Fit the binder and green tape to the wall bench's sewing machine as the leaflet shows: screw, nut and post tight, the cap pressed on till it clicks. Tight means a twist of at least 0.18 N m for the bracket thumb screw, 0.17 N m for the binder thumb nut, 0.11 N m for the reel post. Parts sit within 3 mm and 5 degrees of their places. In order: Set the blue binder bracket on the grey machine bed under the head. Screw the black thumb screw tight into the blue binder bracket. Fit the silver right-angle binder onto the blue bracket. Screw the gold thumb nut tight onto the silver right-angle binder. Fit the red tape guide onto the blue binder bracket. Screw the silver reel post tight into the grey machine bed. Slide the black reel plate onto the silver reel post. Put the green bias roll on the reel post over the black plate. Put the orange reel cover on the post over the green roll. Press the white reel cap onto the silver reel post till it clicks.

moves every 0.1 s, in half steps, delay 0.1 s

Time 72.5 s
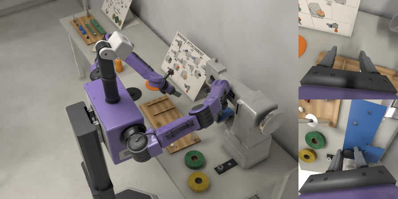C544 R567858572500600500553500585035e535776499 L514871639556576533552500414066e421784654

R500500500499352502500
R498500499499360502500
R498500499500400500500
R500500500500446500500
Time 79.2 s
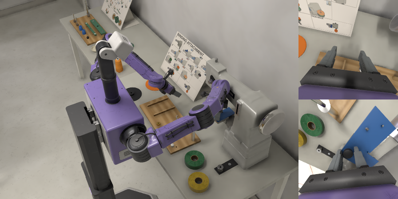C544 R567858572499600500513500599035e535777500 L514871640556576533552499414066e421784654

R498500499500400500500
R500500500500446500500
R501500498500480500500
hold
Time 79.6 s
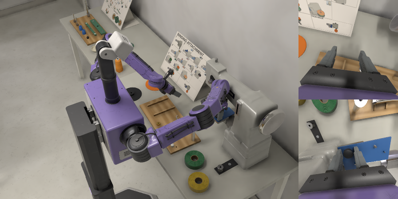C544 R567858572500600500452500588035e535777499 L514871640556576533552499414066e421784654

hold
hold
R498500499500548500465
R500500500500596500500
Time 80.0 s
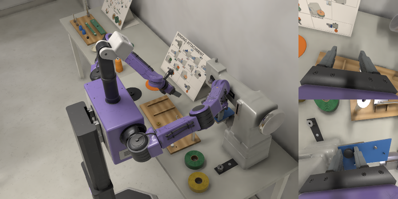C544 R567858572500600500450500586035e535777499 L514871640556576533552499414066e421784654

R500500500500632500500e497494505
R500500500500644500500
R500500500500646500500
R500498500498648499500
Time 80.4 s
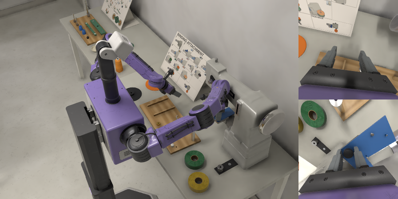C544 R567858572499600499509501600035e535776500 L514871640556576533552499414066e421785654

R500500500498648499500
R499500502500640500500
R499500502500600500500
R501500503500556500500
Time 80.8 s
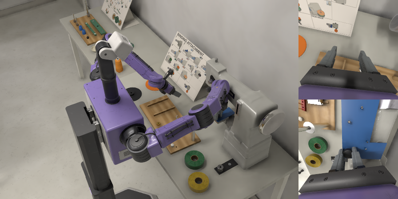C544 R567858572500600499581501559024e534776500 L514871639556576533552500414066e421785654

hold
hold
hold
hold
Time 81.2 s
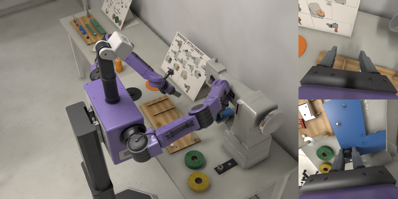C544 R567858572500600499593501538024e534776500 L514871639556576533552500414066e421785654

R502500501500500500500
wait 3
R501500503500450500510
R501500503500402500500
R501500503502364501500
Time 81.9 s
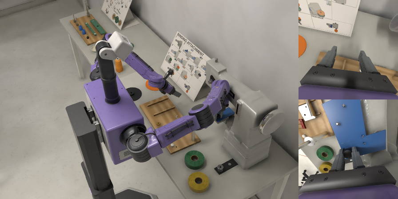C544 R567858572500600499591501541028e535776500 L514871639556576533552499414066e421785654

R500500500501354503500
R500498500501352503500
R500498500499352502500
R500500500500352500500
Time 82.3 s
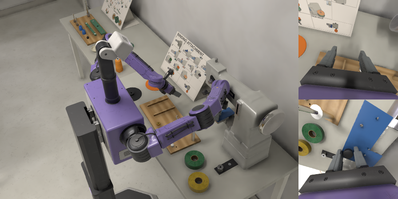C544 R567858572499600500534500594034e535777499 L514871639556576533552499414066e421785654

R500500500500358500500
R500500500500398500500
hold
R500500500500480500500
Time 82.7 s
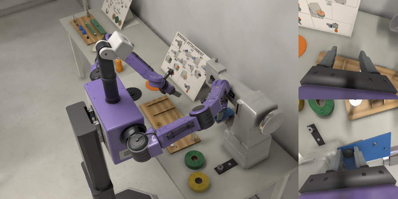C544 R567858572500600500457500590034e535777499 L514871640556576533552499414066e421785654

hold
hold
hold
R501500498500548500466
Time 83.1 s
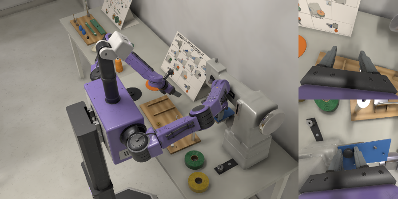C544 R567858572500600500449500586034e535777499 L514871640556576533552499414066e421785654

R500500500500596500500
R501500498498634499500e497494503
R500500500498644499500
R500500500498648499500
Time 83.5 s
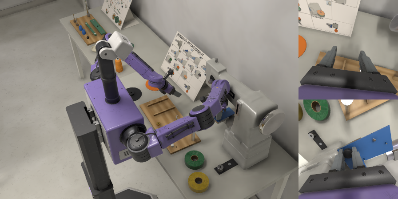C544 R567858572499600500488500599025e535777499 L514871640556576533552499414066e421785654

R500500500498648499500
R500500500498650499500
R502500501502462501500
hold
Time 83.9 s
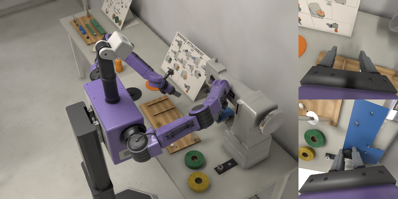C544 R567858572500600499566501575025e535777500 L514871639556576533552499414066e421784654

hold
R502500501
hold
R502500501499502502500
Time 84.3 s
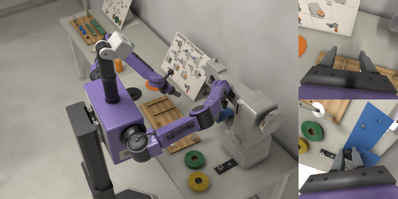C544 R567858572500600500537500593024e535777499 L514871639556576533552499414066e421784654

R502500501497528501500
R502500501497550501500
R502500501498566499500
R502500501500570500500
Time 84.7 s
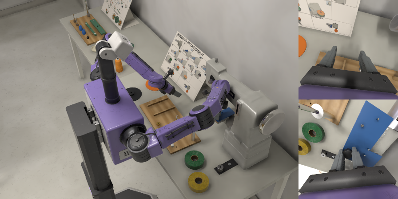C544 R567858572499600500546501589024e535777499 L514871639556576533552500414066e421784654

R502500501502572501500
R502500501502562501500
R501500503500542500500
R501500503
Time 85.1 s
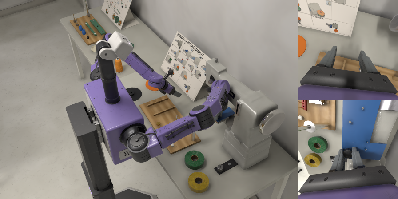C544 R567858572499600500575501566025e535777499 L514871639556576533552500414066e421784654

hold
hold
hold
R500500500500500500500
hold
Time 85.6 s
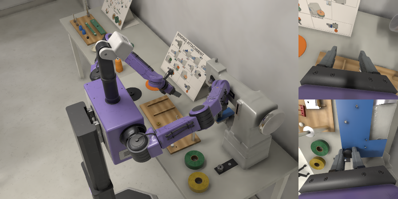C544 R567858572499600499581501559025e535777499 L514871639556576533552500414066e421784654

hold
hold
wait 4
R500500500500500500510
hold
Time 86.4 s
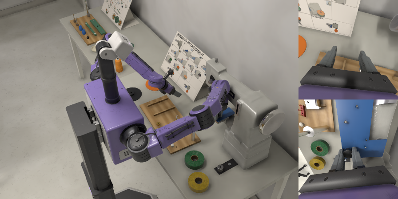C544 R567858572499600499581501559025e535777499 L514871640556576533552499414066e421784654

hold
hold
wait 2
R500476500500502500500 L498502490507514508503
R500456500500504500500 L498506479516528518500
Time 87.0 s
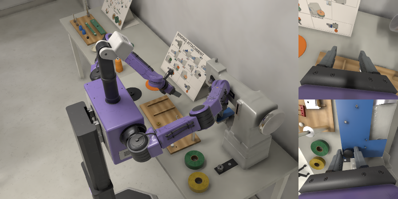C544 R567858572499600499581501559035e535777499 L514871640555576533552500414066e421784654

R494444493503512495500 L496510465525548531500
R488452479504522491500 L496514456531562538500
R482472458508538482500 L494514451533572542500
R478494439513554477500 L493516448535576543500
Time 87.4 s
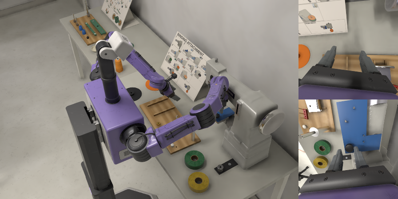C544 R566850570503600501585497552035e535771496 L514873634551581530525519405069e426781653

R476516423521568474500 L493516448533580542500
R479532413524576476500 L493516448531580543500
R480544409530580479500 L493514448529582542500
R481554408535580481500 L493514448527582541500
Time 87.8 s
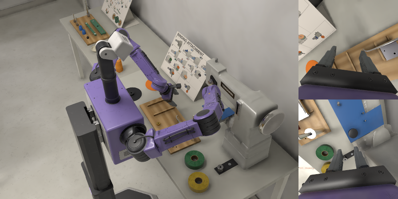C544 R562852558519598507597480516035e537764480 L513876625543587524474538411069e437774650

R482560406539578483500 L493516448524584538500
R482564406542578484500 L494516451523586537500
R484566407545576488500 L495516449519586535500
R483566408549574490500 L495516449517588534500
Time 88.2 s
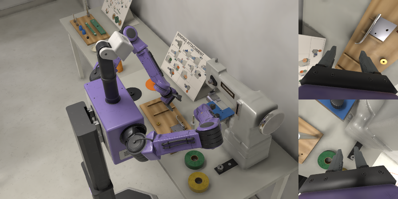C544 R560862542535592516590472467035e538765464 L512879617533592519428538441069e449766643

R485566409551572490500 L495516449516588532500
R486564412553568491500 L495516449514590531500
R487558419549560494500 L493518448511590529500
R489550429544552496500 L493518448509592528500
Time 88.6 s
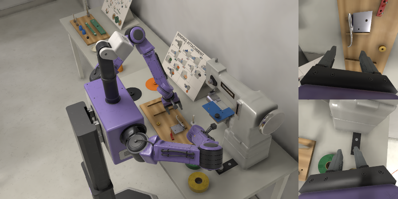C544 R557873527548584525567483428035e538776448 L511882608524596513404525489069e460760633

R492538446535540496500 L495518449507592528500
R494528460528530497500 L496518452505592527500
R496518476517518497500 L498520453502590525500
L497522454499586522500
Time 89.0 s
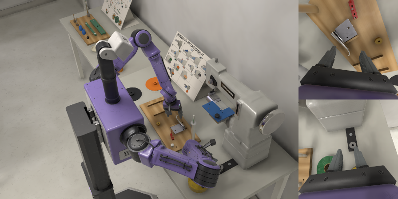C544 R556880518556578529548499412035e533787435 L510885600514599508409510540069e468758623

R500502496503502499500 L497520459498576519500
L497518468498566514500
L499514473497556512500
L500514476498550510500
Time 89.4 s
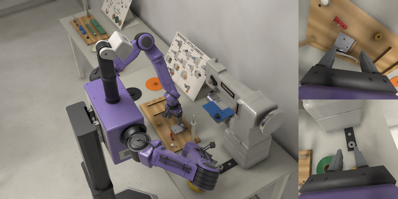C544 R556880517557577530546500411035e532788433 L509888594505600503434502575069e472761621

L499514478498544510500
L500512480497536507500
L500508487497524505500
hold
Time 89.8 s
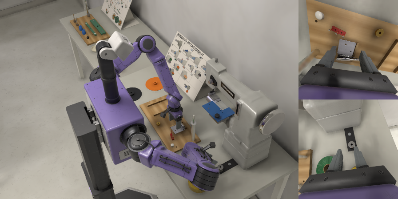C544 R556880517557577530546500411035e532788433 L509890590500600500454500589069e474765621

hold
hold
hold
L503514499
L504532500
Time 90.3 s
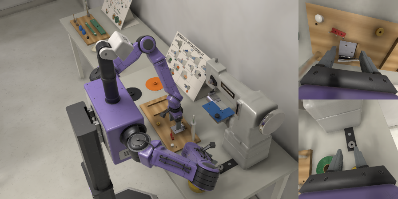C544 R556880517557577530546500411035e532788433 L509890589500600500457500590069e474766621

L504546500
L504552500
L503548499
L501538498
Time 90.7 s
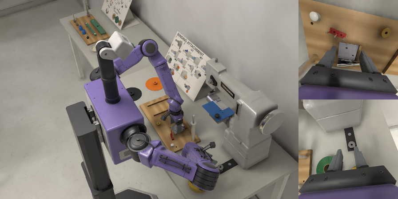C544 R556880517557577530546500411035e532788433 L510898589499600500457500590069e476771620

R500500500 L498524499
hold
hold
hold
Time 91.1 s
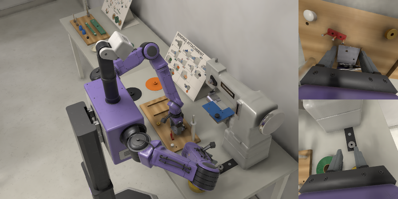C544 R556880517557577530546500411035e532788433 L510902589500600500457500590069e478775619

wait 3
L500502500
L500504500
L500506500
L500500500
hold
hold
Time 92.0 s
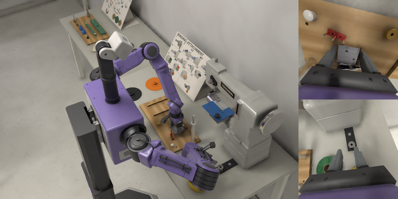C544 R556880517557577530546500411035e532788433 L510902589500600501457499590069e478775619

hold
hold
hold
L500500500500500500460
L500500500500500500460
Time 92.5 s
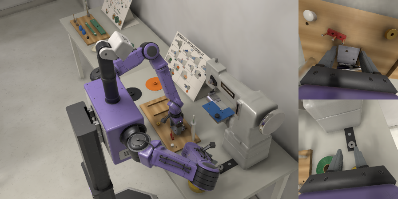C544 R556880517557577530546500411035e532788433 L510902589500600500457500590069e478775619

L500500500500500500460
L500500500500500500490
L500500500498500499490
L500500500498500499490
hold
